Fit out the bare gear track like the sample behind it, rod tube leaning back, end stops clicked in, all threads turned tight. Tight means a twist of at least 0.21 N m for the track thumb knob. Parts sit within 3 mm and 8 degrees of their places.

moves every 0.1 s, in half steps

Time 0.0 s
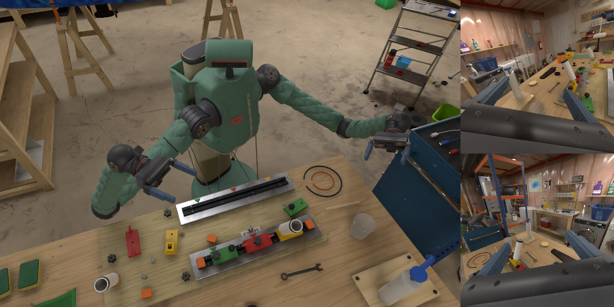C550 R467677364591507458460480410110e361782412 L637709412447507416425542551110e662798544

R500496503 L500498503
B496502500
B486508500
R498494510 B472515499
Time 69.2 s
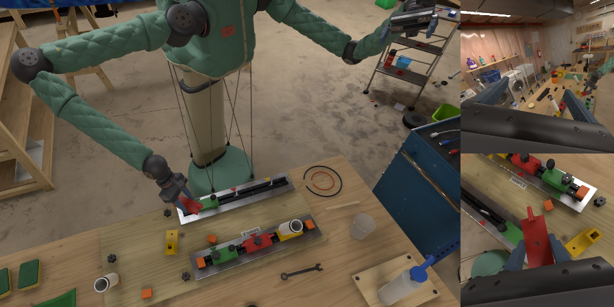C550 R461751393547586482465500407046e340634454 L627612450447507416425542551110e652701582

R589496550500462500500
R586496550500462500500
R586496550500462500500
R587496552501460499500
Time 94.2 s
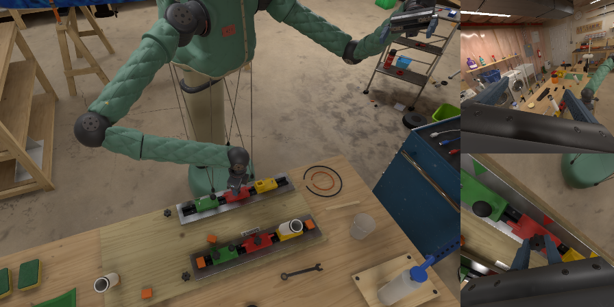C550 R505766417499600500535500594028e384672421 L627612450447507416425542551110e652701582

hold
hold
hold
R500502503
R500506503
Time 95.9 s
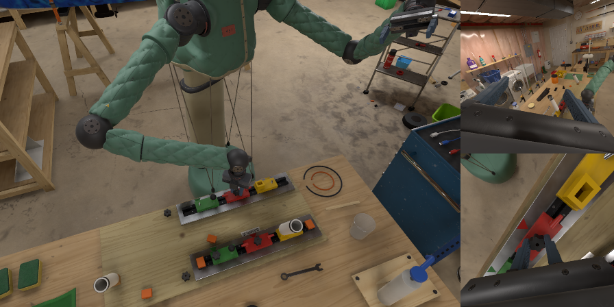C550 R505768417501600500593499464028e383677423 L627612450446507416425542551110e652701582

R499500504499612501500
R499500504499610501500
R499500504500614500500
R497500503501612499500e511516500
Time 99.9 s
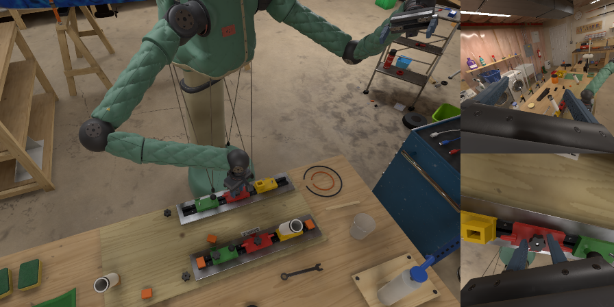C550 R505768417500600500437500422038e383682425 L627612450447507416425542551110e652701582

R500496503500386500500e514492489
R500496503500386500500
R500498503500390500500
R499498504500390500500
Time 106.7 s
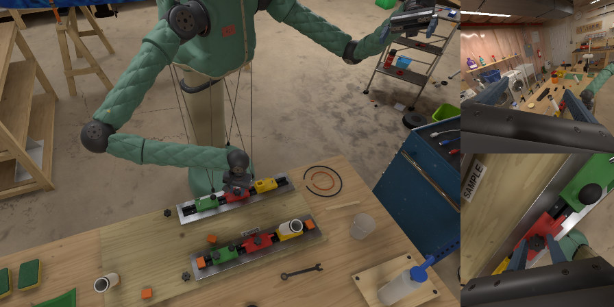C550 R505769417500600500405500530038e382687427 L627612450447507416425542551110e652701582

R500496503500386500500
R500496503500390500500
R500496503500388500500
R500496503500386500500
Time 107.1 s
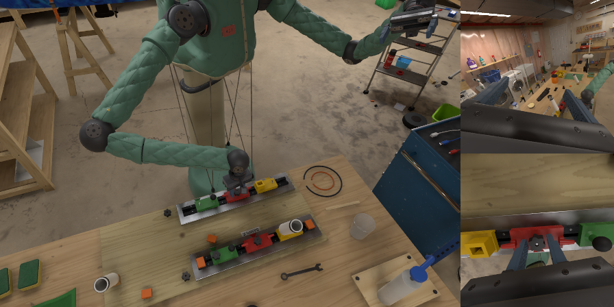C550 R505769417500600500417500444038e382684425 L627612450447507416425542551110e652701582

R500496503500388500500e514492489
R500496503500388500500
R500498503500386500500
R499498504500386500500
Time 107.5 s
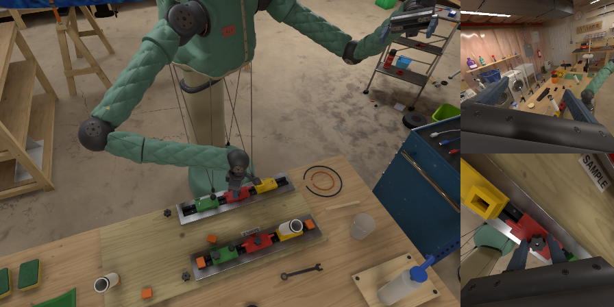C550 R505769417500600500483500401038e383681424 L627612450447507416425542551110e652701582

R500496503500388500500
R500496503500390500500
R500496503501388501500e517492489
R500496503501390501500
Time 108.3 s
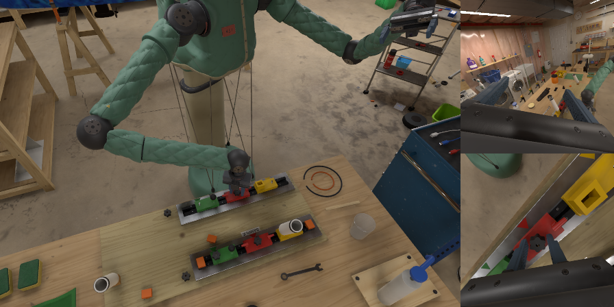C550 R505769417500600500599500486038e384677422 L627612450447507416425542551110e652701582

R500496503500386500500
R500498503500388500500
R500498503500388500500e516494490
R501496501500388500500
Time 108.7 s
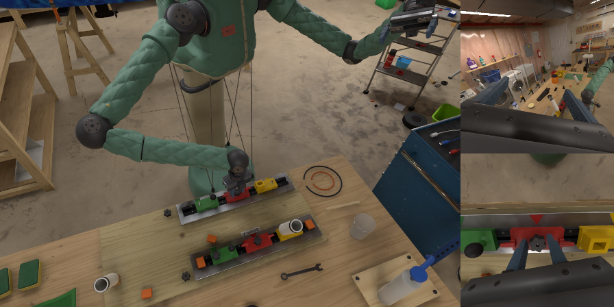C550 R505769417500600500580500561038e384675421 L627612450447507416425542551110e652701582

R500496503500386500500
R500496503501394501500
R499496504499434501500
R500496503499472501500
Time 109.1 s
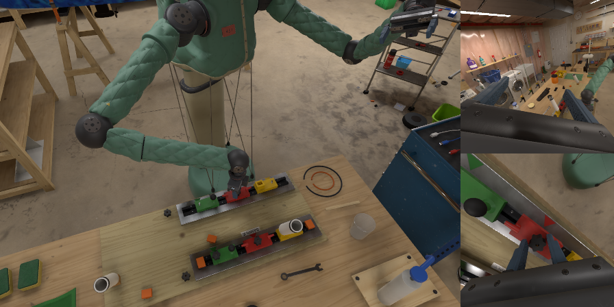C550 R505769417500600500532500595038e385673421 L627612450446507416425542551110e652701582

hold
R500498503500500500500
R500496503500500500462
R500496503
hold
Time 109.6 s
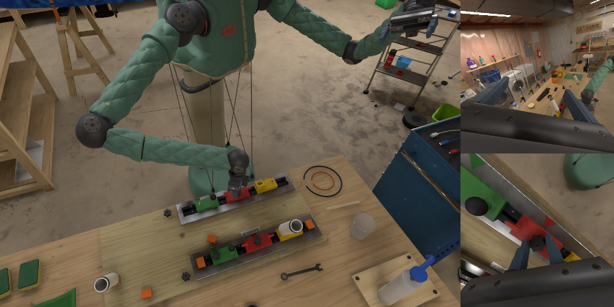C550 R505769417500600500531500595029e385673421 L627612450447507416425542551110e652701582

hold
R500498503500508500500
R500498503500546500500
R500498503500586500500
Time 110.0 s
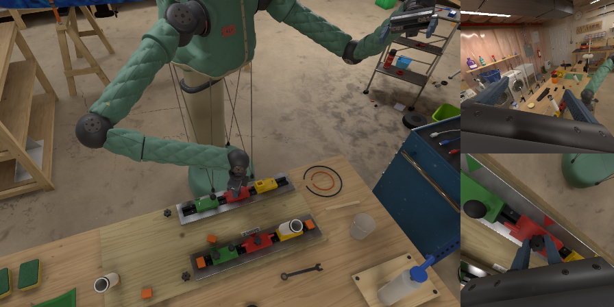C550 R505769417500600500542500591028e385673421 L627612450447507416425542551110e652701582

R500498503499608499500e511510497
R500498503499610499500
R500498503499614499500
R500498503500614500500
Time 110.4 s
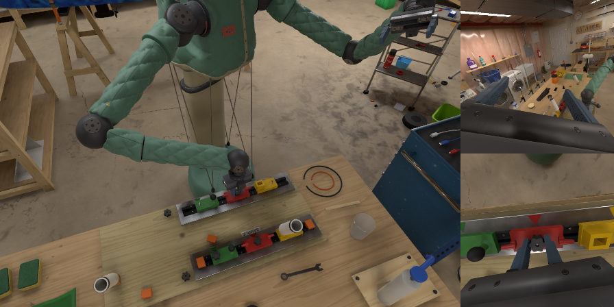C550 R505769417500600500589500545028e384675421 L627612450447507416425542551110e652701582

R500498503500614500500
R499498501500612500500
R499498501499612499500
R499498501497614500500
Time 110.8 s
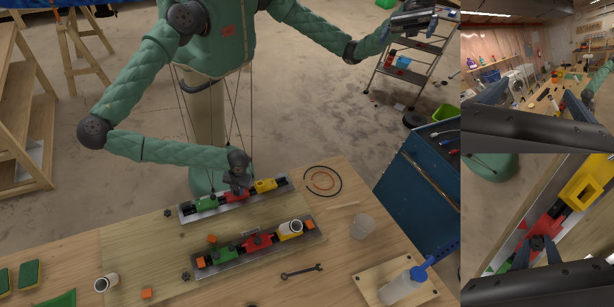C550 R505769417500600501591500457028e384677423 L627612450446507416425542551110e652701582

R499498501499612501500e510514499
R500498503500612500500
R500498503500612500500
R500498503499614501500
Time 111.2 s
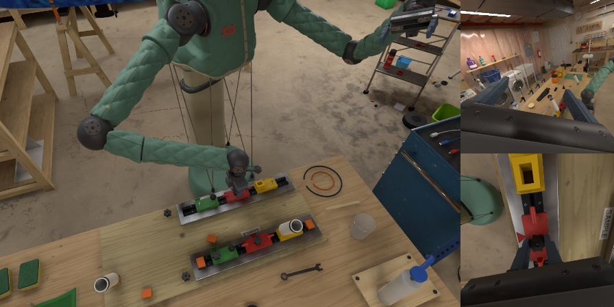C550 R505769417500600501533500406028e383679423 L627612450446507416425542551110e652701582

R500498503499614501500
R500498503499612499500
R500498503499612499500e508514500
R500498503500612500500
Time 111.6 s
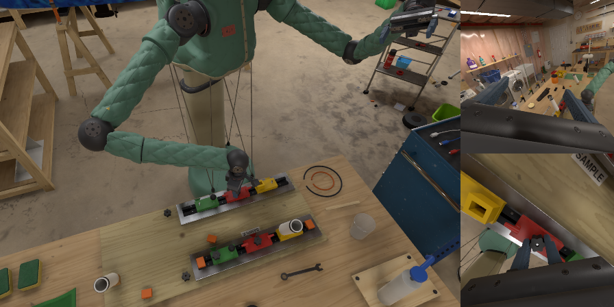C550 R505769417500600500464500407028e382681424 L627612450446507416425542551110e652701582

R500498503500612500500
R499498504500614500500
R499498504500612500500
R499498504500612500500
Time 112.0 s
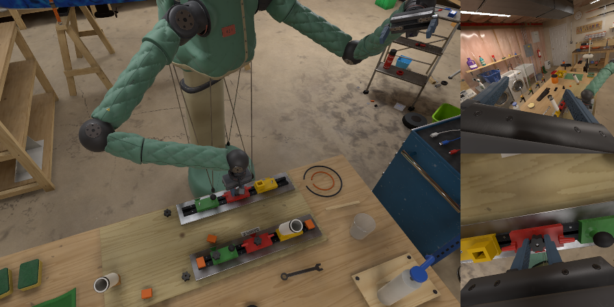C550 R505769417500600500405500470028e382684426 L627612450446507416425542551110e652701582

R500498506500612500500e513520502
R500498506501614501500
R501498504501612501500
R501498504500612500500
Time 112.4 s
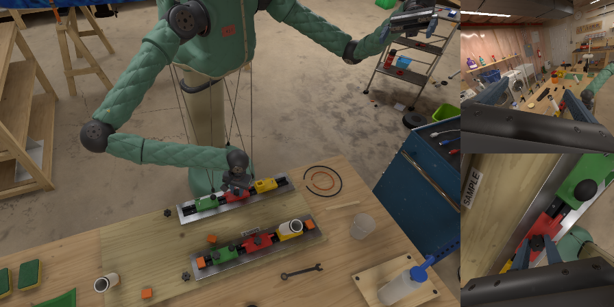C550 R505769417500600500412500547028e382687427 L627612450447507416425542551110e652701582

R501498504500612500500
R500498506500606500500
R499498504500568500500e511514500
hold
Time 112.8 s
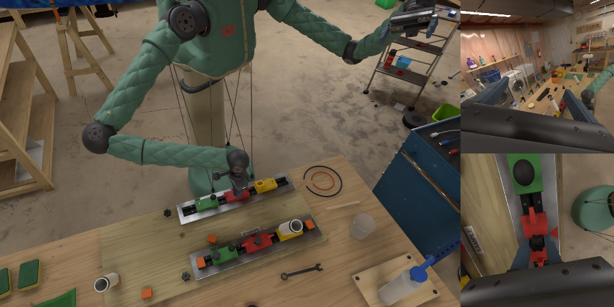C550 R505769417500600499462500592028e381690428 L627612450447507416425542551110e652701582

hold
R501498504
R501498504500500500510
hold
hold
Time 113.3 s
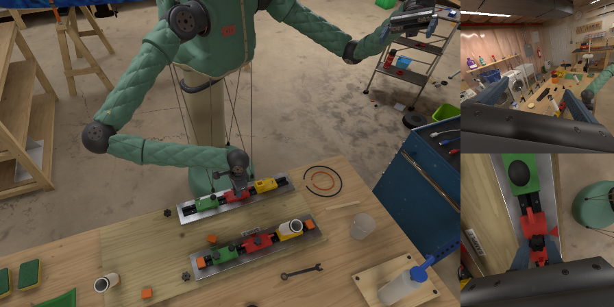C550 R505769417500600499464500593038e381689428 L627612450446507416425542551110e652701582

hold
R499496501500492500500
R499496501500456500500
R500496503500416500500
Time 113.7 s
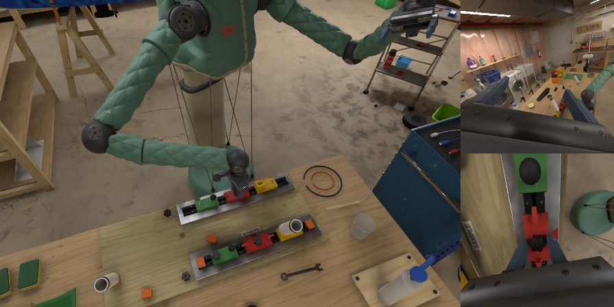C550 R505769417500600500446500584038e381689428 L627612450447507416425542551110e652701582

R500498503500394500500
R500496503500386500500
R500496503501388501500
R500496503500386500500
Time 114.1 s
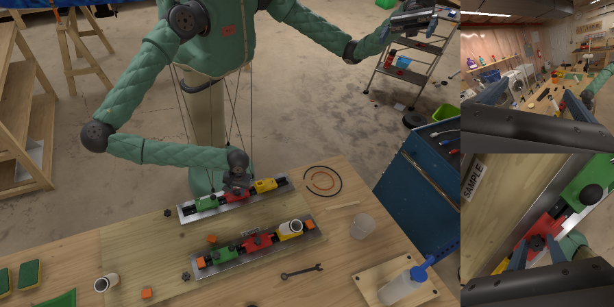C550 R505769417500600500402500521038e382686427 L627612450447507416425542551110e652701582

R500496503500388500500e516490487
R500496503500386500500
R500496503500386500500
R500498503500388500500
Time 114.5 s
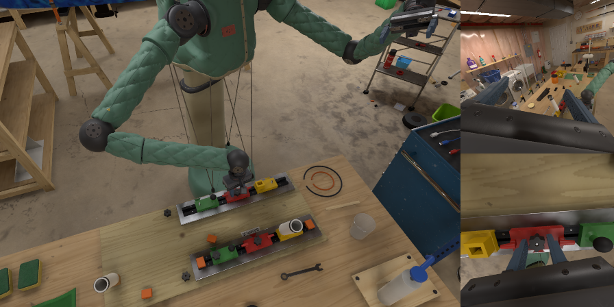C550 R505769417500600500418500443038e382683425 L627612450447507416425542551110e652701582

R500496503500388500500
R500496503500390500500
R500496503500386500500
R500496503500388500500e514492489
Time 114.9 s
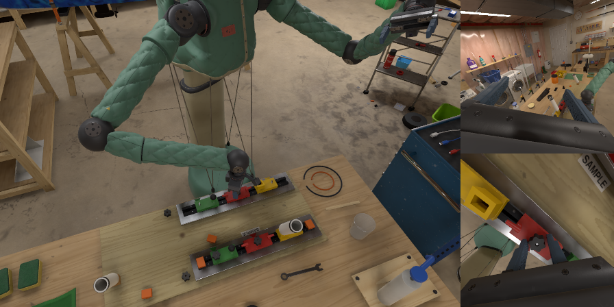C550 R505769417500600500482500402038e383681424 L627612450447507416425542551110e652701582

R500498503500386500500
R500496503500388500500
R500496503500390500500
R500496503500390500500
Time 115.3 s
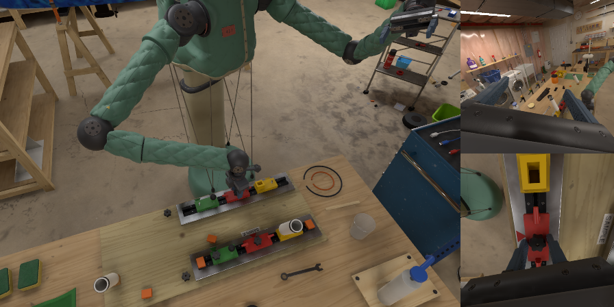C550 R505769417500600500558500419038e383679423 L627612450447507416425542551110e652701582

R500496503500388500500
R500498503500388500500e517490489
R500496503500386500500
R500496503499388501500
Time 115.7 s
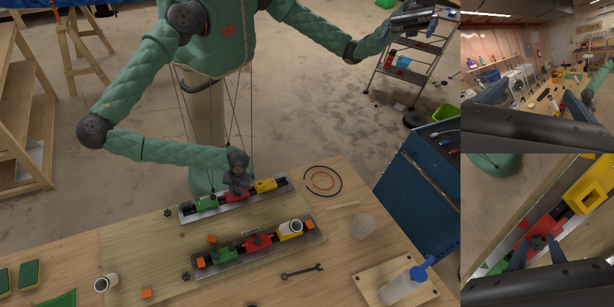C550 R505769417500600500597500476038e384676422 L627612450447507416425542551110e652701582

R500498503499388501500
R500496503500386500500
R500496503501388501500
R500498503501388501500
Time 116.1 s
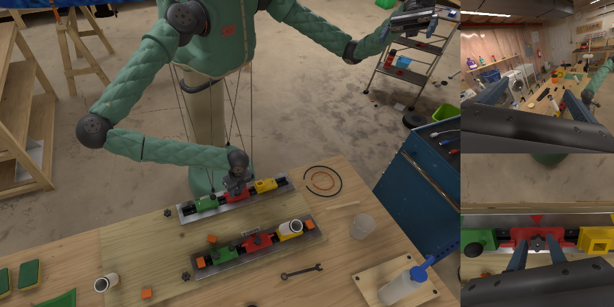C550 R505769417500600500579500561038e384674421 L627612450447507416425542551110e652701582

R500496503500388500500
R500496503500396500500
R499498504500432500500
R500498503500474500500
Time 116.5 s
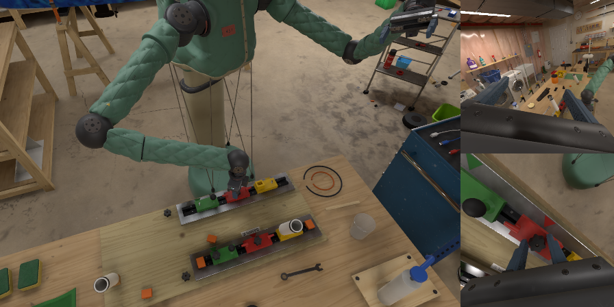C550 R505769417500600500532500595038e385673421 L627612450446507416425542551110e652701582

hold
hold
R500496503500500500462
hold
hold
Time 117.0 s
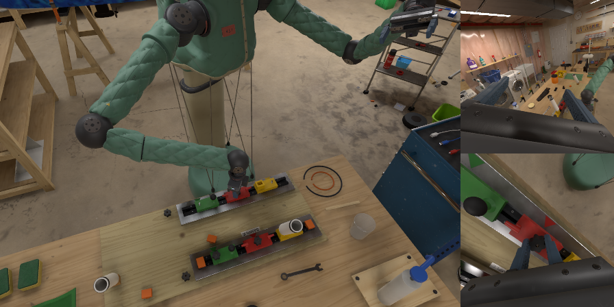C550 R505769417500600500531500595029e385673421 L627612450447507416425542551110e652701582

hold
R500496503499508501500
R500496503499546501500e516504493
R501496501499586499500
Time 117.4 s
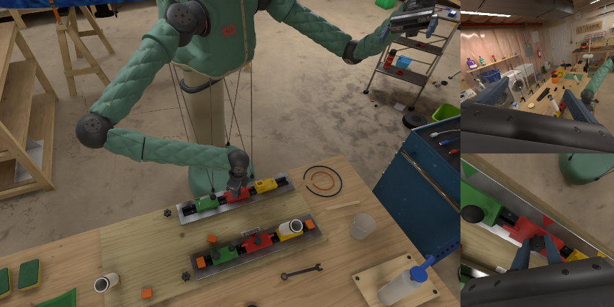C550 R505769417499600500550500587028e385673421 L627612450447507416425542551110e652701582

R501496501499608499500
R500496503499612499500
R500496503499612499500
R500496500499612499500
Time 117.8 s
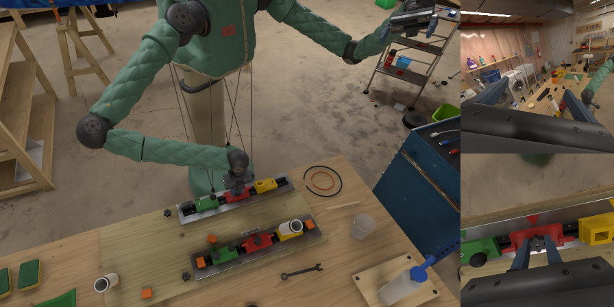C550 R505769417500600500597500526028e384675422 L627612450447507416425542551110e652701582

R500496500500612500500
R501496501500614500500e510514499
R500498503497612500500
R500498503497612500500
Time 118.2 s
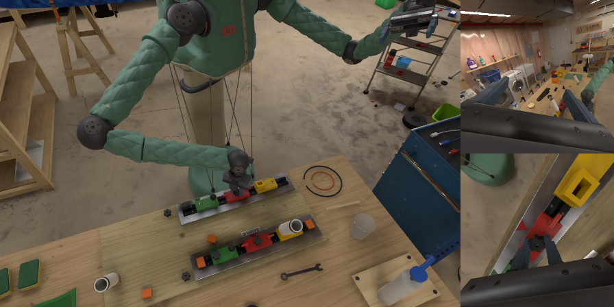C550 R505769417500600500586500449028e384677422 L627612450447507416425542551110e652701582

R499498501500614500500
R499496501500614500500
R499496501500612500500
R500498503497614500500e510514499
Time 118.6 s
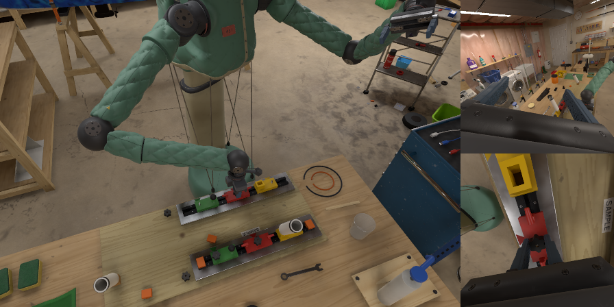C550 R505769417500600501523501403028e383680424 L627612450446507416425542551110e652701582

R500498503497610500500
R500496503500614500500
R500496503500612500500
R500498503500612500500
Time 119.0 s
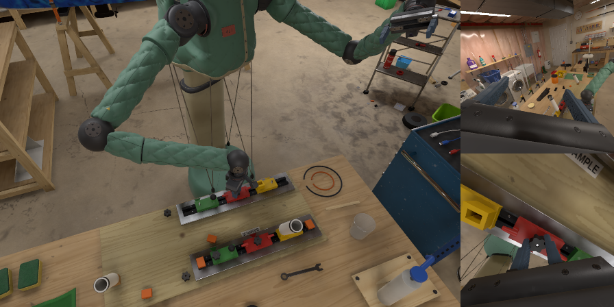C550 R505769417500600500446500416028e383681424 L627612450447507416425542551110e652701582

R501498504500610500500
R500498506500612500500
R500496506500612500500e510518502
R499496504500614500500
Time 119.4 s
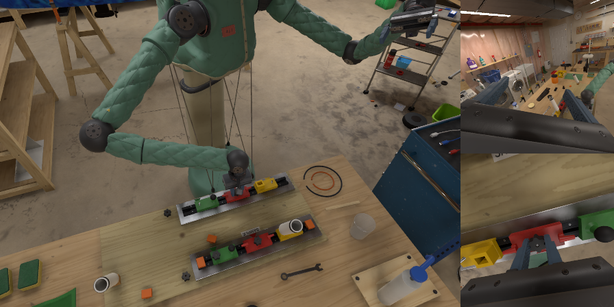C550 R505769417500600500402500479028e382684426 L627612450446507416425542551110e652701582

R499498504500614500500
R500498506500614500500
R501498504500612500500
R501498504500614500500e511522503
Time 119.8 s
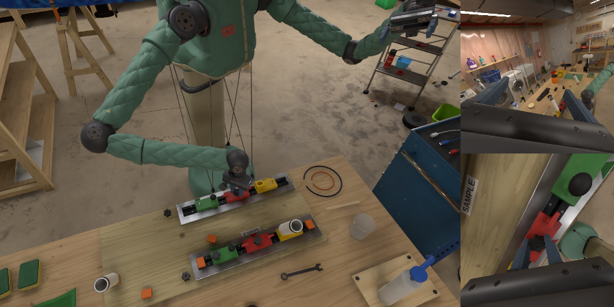C550 R505769417500600500417500556028e381687427 L627612450447507416425542551110e652701582

R500498503500614500500
R500498503500606500500
R500498503500568500500
R500498503500528500500
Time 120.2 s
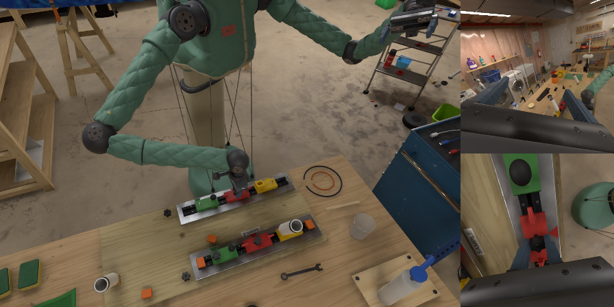C550 R505769417500600500462500593028e381690428 L627612450447507416425542551110e652701582

hold
hold
R500498503500500500510
hold
hold
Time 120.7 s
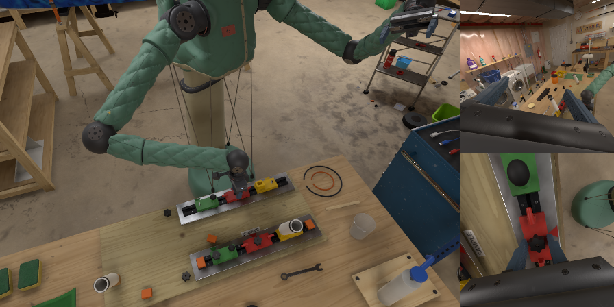C550 R505769417500600500464500593038e381690429 L627612450447507416425542551110e652701582

R500496503
R500496503500492500500
R500496503500454500500
R500496503500414500500
